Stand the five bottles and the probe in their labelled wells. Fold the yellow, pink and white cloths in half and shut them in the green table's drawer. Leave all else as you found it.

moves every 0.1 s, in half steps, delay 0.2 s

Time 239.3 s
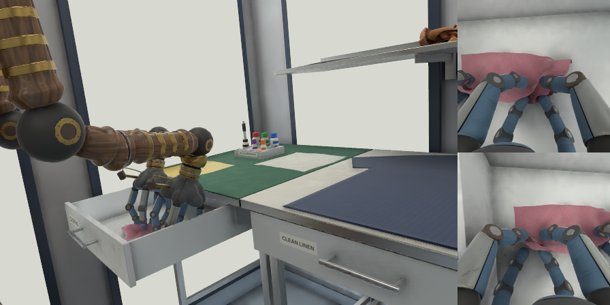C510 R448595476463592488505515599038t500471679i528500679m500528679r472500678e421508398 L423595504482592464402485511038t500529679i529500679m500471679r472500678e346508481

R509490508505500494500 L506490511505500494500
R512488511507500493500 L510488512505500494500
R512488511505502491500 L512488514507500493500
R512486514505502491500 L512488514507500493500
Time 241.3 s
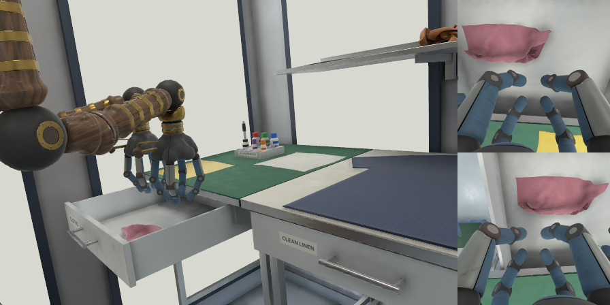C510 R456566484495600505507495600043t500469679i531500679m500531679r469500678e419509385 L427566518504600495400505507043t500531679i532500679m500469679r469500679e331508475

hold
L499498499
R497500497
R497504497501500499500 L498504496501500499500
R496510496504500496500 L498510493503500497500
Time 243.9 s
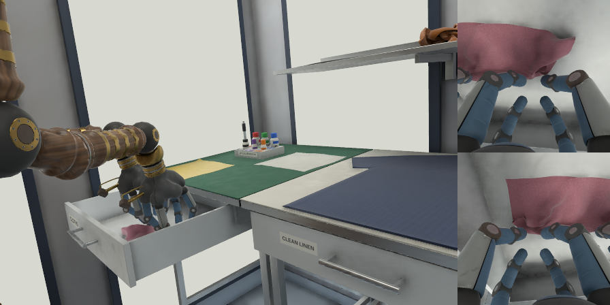C510 R452592481514597521506478597043t500469679i531500679m500531679r469500679e419507366 L427592510522597510403522509043t500531679i532500679m500469679r469500679e315506468

R497512497 L499512499
R499510499 L499510499
R499506499
hold
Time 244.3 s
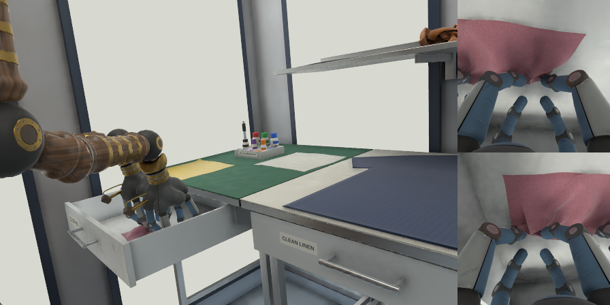C510 R452596481514597521506478597043t500469679i531500679m500531679r469500679e419507367 L428596510523597510403522509043t500531679i532500679m500469679r469500679e316506469

L497500500
hold
hold
Rt500499501
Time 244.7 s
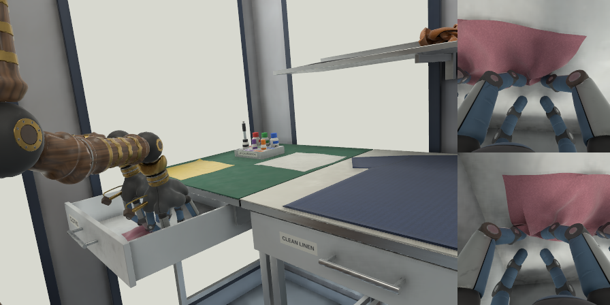C510 R452596481514597521506478597042t500469678i531500679m500531679r469500679e419507367 L427596510523597510403522509043t500531679i532500679m500469679r469500679e316506469

R503500500 L500498500
R506500503 L500498506
R507500504t500499500 L500500511
R507500504 L502500513
R509498505 L503498511
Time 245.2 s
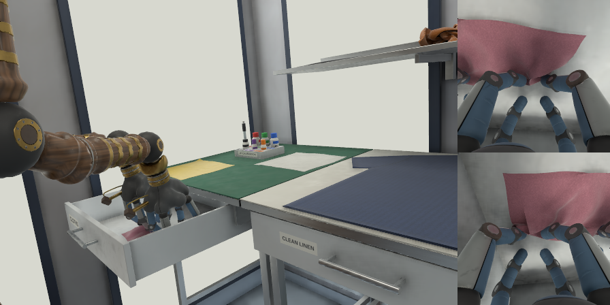C510 R453596482514597521506478597042t500469679i531500679m500531679r469500679e419507368 L428596511523597510403522509043t500531679i532500679m500469679r469500679e316507469

R509498505 L502498510
R507500504 L500498511
R507500504 L500498511
R509498503 L500500511
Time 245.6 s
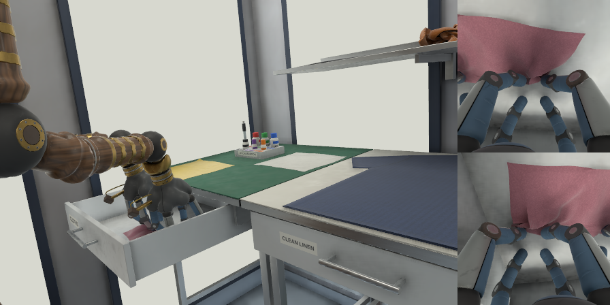C510 R455596483514597521505478597043t500469679i531500679m500531679r469500678e419507370 L428596514523597510403522509043t500531679i532500679m500469679r469500679e318507469

R509498503 L502500513
R509500503 L503498511
R509500505 L502498510
R507498504 L500500511
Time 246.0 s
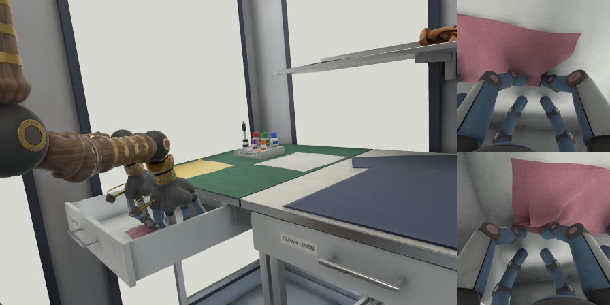C510 R457596484514597521506478597043t500468679i531500679m500531679r469500679e419508371 L429596517523597510403522509043t500531679i532500679m500469679r469500679e319507470

R507498504 L500500511
R507498504 L502498510
R509498505 L500498511
L500498508
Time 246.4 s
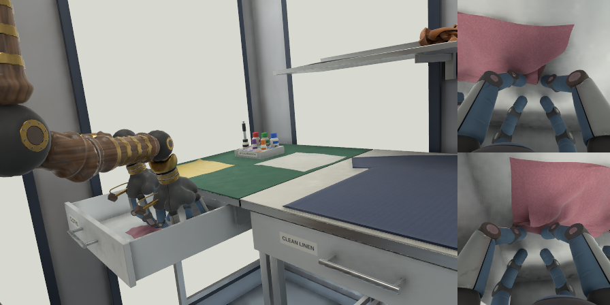C510 R459596485514597521506478597043t500468679i531500679m500531679r469500679e419508373 L429596520523597510403522509043t500531679i532500679m500469679r469500679e320507471

R501500501
hold
hold
hold
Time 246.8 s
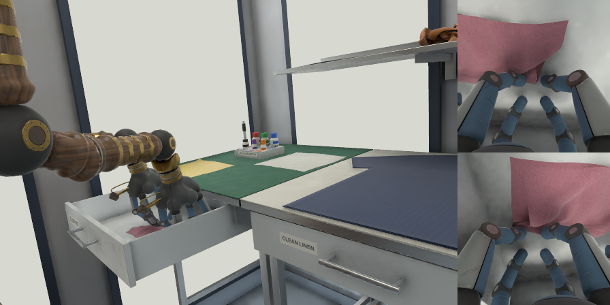C510 R460596486514597521506478597043t500468679i531500679m500531679r469500679e419508374 L430596521523597510403522509043t500531679i532500679m500469679r469500679e321507471

R499496499 L499496499
R499492499 L499492499
R497486497 L499488499
R496482496 L497482497
R493474496496500502500 L491474495499500504500
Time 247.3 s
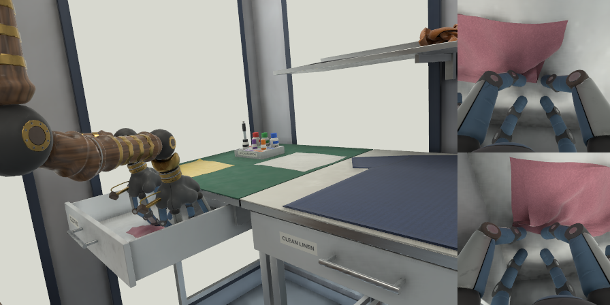C510 R460595485514597521506478597043t500468679i531500679m500531679r469500678e419508373 L429595521523597510403522509043t500531679i532500679m500469679r469500679e321507471

R487468496493500505500 L488468492496500507500
R480462495489500506500 L485464489495500512500
R478460491486500509500 L481458488495500514500
R476456491485500510500 L480456487492500517500
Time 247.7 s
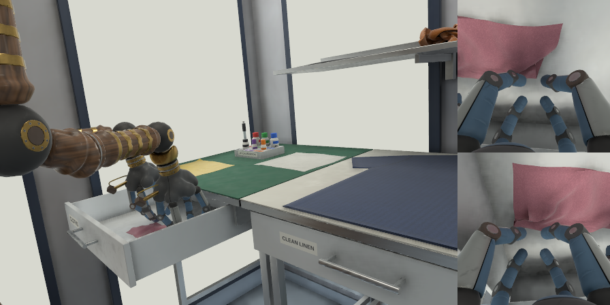C510 R458590484512598518506481598043t500468679i531500679m500531679r469500678e419508374 L428589520519598509402519508043t500531679i532500679m500469679r469500679e320507471

R474456490482500511500 L480458484491500519500
R476460491483500509500 L483460487492500517500
R480466492486500509500 L484466488492500514500
R487476493489500506500 L488476489495500512500
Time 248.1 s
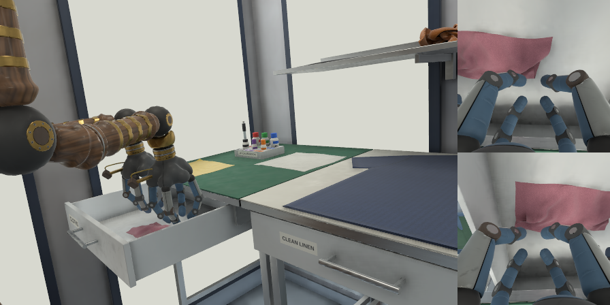C510 R453580482504600507507493600043t500468679i531500679m500531679r469500678e419508379 L423580517507600504401507507043t500531679i532500679m500469679r469500679e323508472

R491484497493502505500 L493486493496500507500
R494492497 L497492497
L499496499
hold
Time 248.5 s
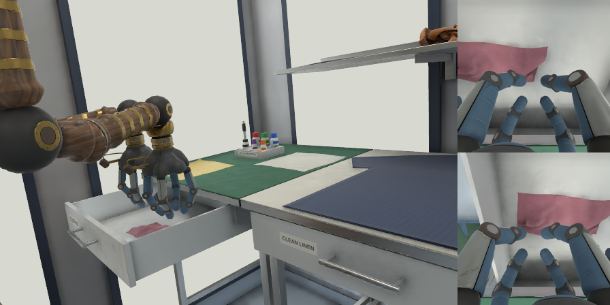C510 R450576481500600500508500600043t500468679i531500679m500531679r469500678e419508382 L420576515500600500400500507043t500531679i532500679m500469679r469500679e325508472

hold
R499490501501500499500 L497490503501500499500
R497480506503500497500 L496478507503500497500
R498464511505498494500 L495464514505500494500
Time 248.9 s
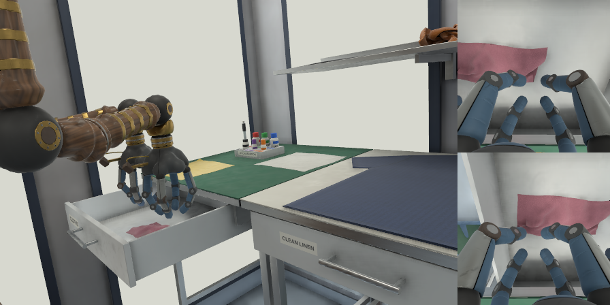C510 R450575481500600500508500600043t500468679i531500679m500531679r469500678e419508382 L420575515501600500400501507043t500531679i532500679m500469679r469500679e325508472

R496450516508498491500i501500500m500501500r499500500 L491450522508500491500t500501500r499500500
R497442524508500488500 L488442527510500490500
R498442531507502490500t500498500i503500500m500503500r497500500 L489442533510500490500t500502500i501500500m500498500r498500500
R499452543507500493500 L489452539507500493500
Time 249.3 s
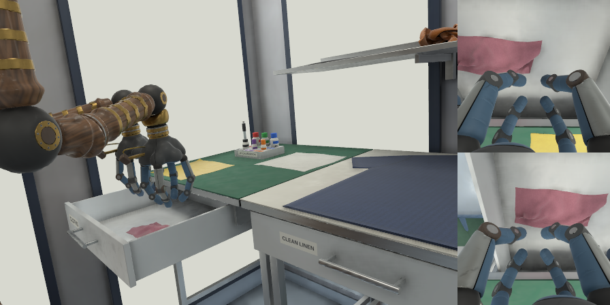C510 R450565485507600506507494600044t500468679i532500679m500532679r468500679e418508382 L419565520507600505400506507044t500532679i532500679m500469679r468500679e321507471

R502466551t500497500i503500500m500503500 L489464541506500497500t500502500i502500500m500498500r498500500
R505480559t500497500i503500500m500503500r497500500 L490476543504500498500i502500500
R507488563t500497500m500503500 L489484544503500497500t500502500i503500500m500498500r498500500
R505490565t500496500i504500500m500504500r496500500 L489488544m500498500r498500500
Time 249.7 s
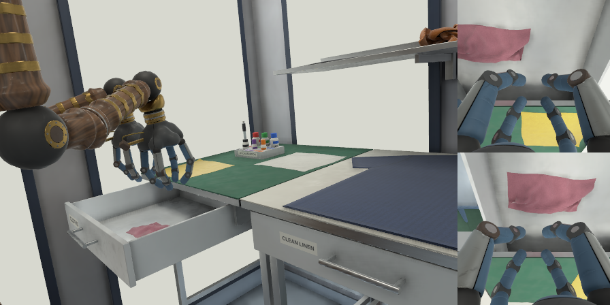C510 R451558496510599508507491599050t500465679i535500679m500535679r465500678e418508392 L417557529511599509401510508048t500534679i533500679m500466679r466500679e322507471

R507490563500500500500i503500500 L487488543t500502500i503500500m500497500r497500500
R507490563t500495500i505500500m500505500r495500500 L487488543t500502500
R507490563t500498500i503500500m500503500r497500500e491486571 L489488544501500499500t500502500i502500500m500497500r498500500
R507490563500500500500t500495500i505500500m500505500r495500500 L490486543t500502500i502500500r498500500
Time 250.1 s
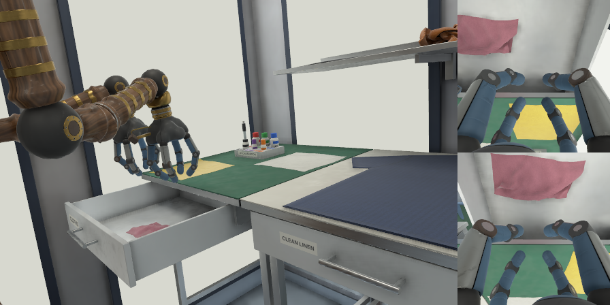C510 R452556511509599508507492599059t500460679i539500679m500539679r461500678e418506407 L415554540512599510401511508053t500536679i536500679m500464679r464500679e325508473

R504492564499500501500t500497500i503500500m500503500 L489486541503500500500t500502500i502500500m500498500r498500500
R507492563t500495500i505500500m500505500r494500500 L490488543t500502500i502500500m500498500r498500500
R508494565501500501500t500498500i503500500m500503500r497500500 L492488541501500499500t500502500i502500500m500498500r498500500
R512500566500500503500t500495500i506500500m500506500r495500500 L496490537t500503500i503500500m500497500r497500500
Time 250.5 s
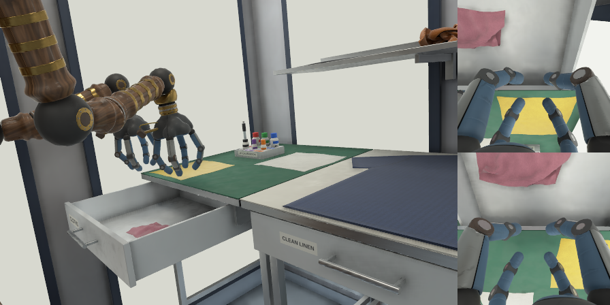C510 R454554526508599506507493600069t500455679i544500679m500544679r456500679e416502423 L413552550512599511401512508058t500539679i539500679m500461679r461500679e329508475

R515506566t500497500i503500500m500503500r497500500 L498492534
R517510567499500501500t500495500i506500500m500505500r494500500 L498492534t500503500i503500500m500497500r497500500
R517512567497500503500t500498500i503500500m500502500r497500500 L498492531
R517514567499500504500t500495500i506500500m500506500r495500500 L503492530t500503500i503500500m500497500r497500500
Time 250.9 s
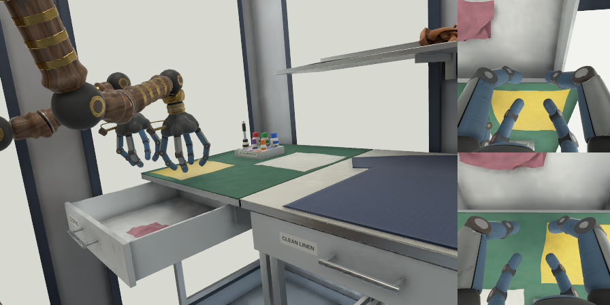C510 R457556541506600504507495600079t500451679i549500679m500549679r451500679e418495439 L412550558513599510401512508064t500542679i542500679m500458679r458500679e333509478

R520514567499500504500t500497500i502500500m500503500r498500500 L503494530
R518514569499500504500t500494500i505500500m500506500r494500500 L503494530t500503500i503500500m500497500r497500500
R517514567499500504500t500498500i502500500m500502500r497500500 L503492530
R516514559499500504500t500495500i505500500m500505500r495500500 L501494525t500502500i503500500m500497500r497500500
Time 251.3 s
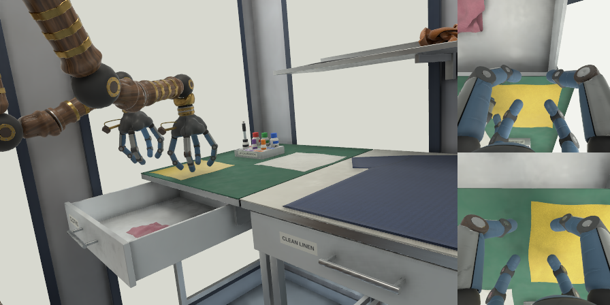C510 R461560556503600502507498600089t500446679i554500679m500554679r446500679e424482457 L413549566513599510401512508070t500545679i545500679m500455679r455500679e338509482

R513510550t500498500i503500500m500503500r498500500 L502494521t500502500
R508504535500500500500t500497500i504500500m500504500r497500500 L501494514
R506502520m500502500 L500496508
hold
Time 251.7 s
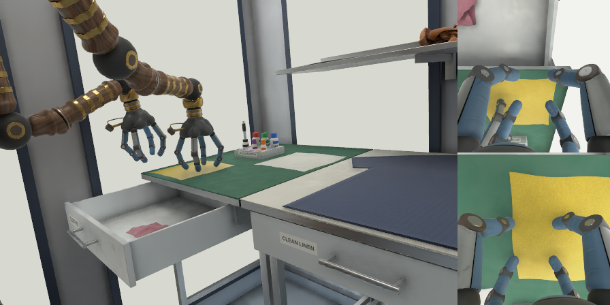C510 R464563568501600499507501600097t500442679i558500679m500558679r442500679e432466472 L413548571513599510401512508075t500548679i547500679m500453679r453500679e342508484

R500498497
R498498496501500501500
hold
hold
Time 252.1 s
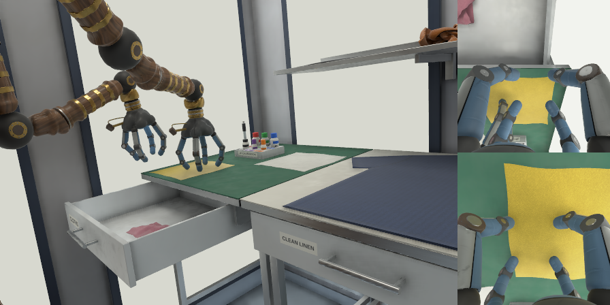C510 R464563569500600500507500600099t500441679i560500679m500559679r441500679e433463474 L413548572513599511401512508076t500548679i547500679m500453679r453500679e342508484

hold
hold
R498496493 L500496497
R498494493 L501496496
hold
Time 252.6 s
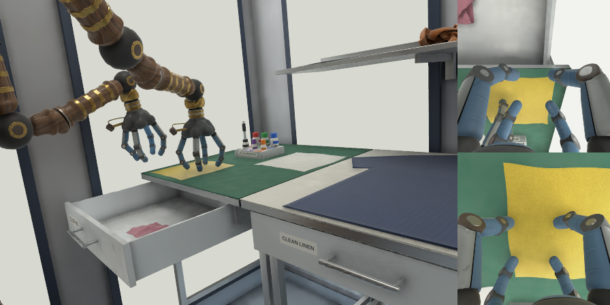C510 R465563569500600500507500600099t500441679i560500679m500559679r441500679e433464474 L413549572513599511401512508076t500548679i547500679m500453679r453500679e342508484

R500496494
hold
hold
R500500497
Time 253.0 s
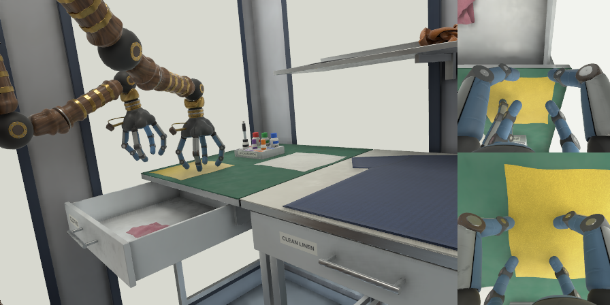C510 R464563569500600500507500600099t500441679i560500679m500559679r441500679e433464473 L413548571513599511401512508076t500548679i547500679m500453679r453500679e342508484

R500506497
R500508497
R498506496
R498506496
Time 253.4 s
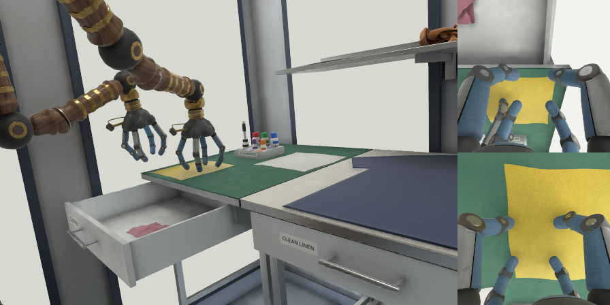C510 R465564569500600500507500600099t500441679i560500679m500559679r441500679e434463474 L413548571513599511401512508076t500548679i547500679m500453679r453500679e342508485

R498506496
R498502496
R498500496
Rr499500500
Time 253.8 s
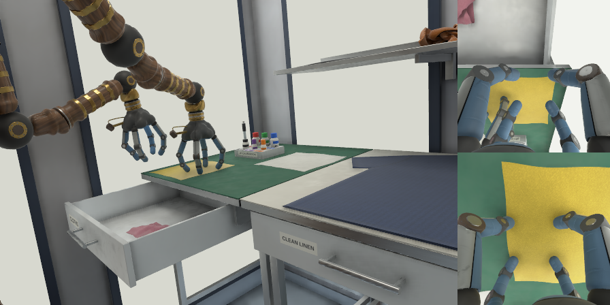C510 R464566569500600500507500600099t500441679i560500679m500559679r441500679e434461475 L413548571513599511401512508076t500548679i547500679m500453679r453500679e342508484

hold
Rt500502500i498501500m500499500r501500500
Rt500504499i495501499m500495499r505500499
Rt500507498i490501498m500490498r510501498
Rt500508498i487501498m500488498r512501498
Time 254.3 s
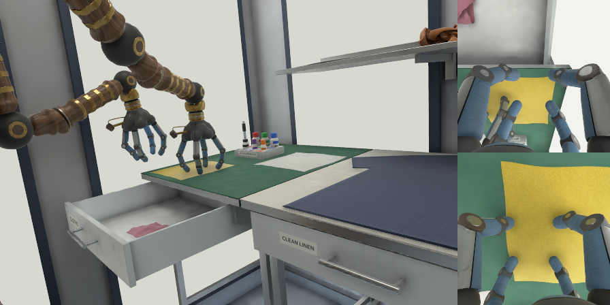C510 R464566570500600500507500600097t500442679i559499679m500558679r441499679e435461475 L413548571513599511401512508076t500548679i547500679m500453679r453500679e342508485

Rt500505499i492500499m500493499r507500499
Rt500502500m500498500r503500500
Rt500499501i501500501m500502501r499500501
Rt500496501i505500501m500505501r495500501
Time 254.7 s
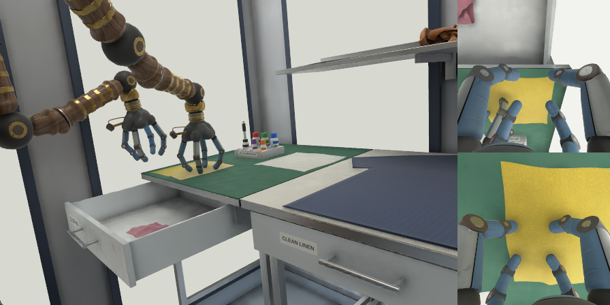C510 R464566570500600500507500600079t500449677i549500677m500548677r451500677e435461475 L413548571513599511401512508076t500548679i547500679m500453679r453500679e342508485

Rt500495502i507500502m500507502r493500502
Ri506500501m500506501
Rt500496501i505500501r496500501
Rt500499500i501500500m500500501r500500501
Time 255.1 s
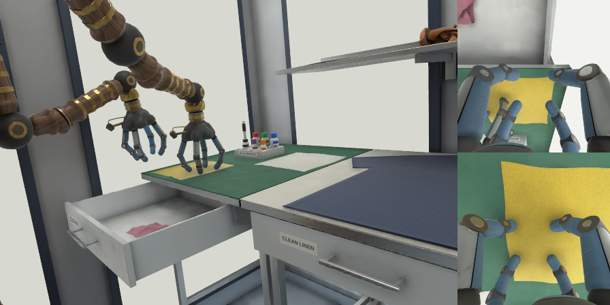C510 R464566570500600500507500600088t500446679i553500678m500554678r446500679e435461475 L413548571513599511401512508076t500548679i547500679m500453679r453500679e342508484

Rt500501500m500500501
Rt500503500i497500500m500497500r503500500
Rt500506499i492500499m500493498r508500498
Rt500506499m500493498
Rt500508498i491500498m500491498r510500498
Rt500505499i495500499m500495499r505500499
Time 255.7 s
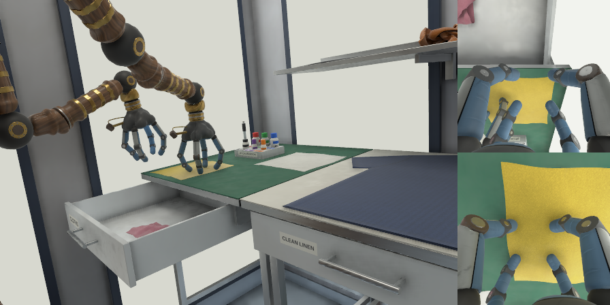C510 R464566569500600500507500600079t500449678i548500678m500548677r452500678e435461475 L413548571513599511401512508076t500548679i547500679m500453679r453500679e342508485

Rm500498500r502500500
Ri500500501m500500501
Rt500499501i502500501m500502501r498500501
Ri504500502m500504502r496500502
Rt500500501i499500500m500499500r501500500
Rt500504499i493500498m500493498r507500498
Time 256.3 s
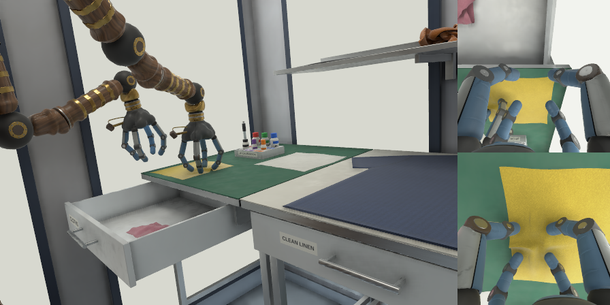C510 R464566569500600500507500600072t500453678i545500678m500545678r455500678e435461475 L413548571513599511401512508076t500548679i547500679m500453679r453500679e342508484

Rt500509498i486500496m500486496r514500496
Rt500512497i484500495m500483495r517500495
Rt500512496i483500494m500483494r517500494
Rt500508498i490500497m500490497r511500497
Rt500493504i514500506m500514506r486500506
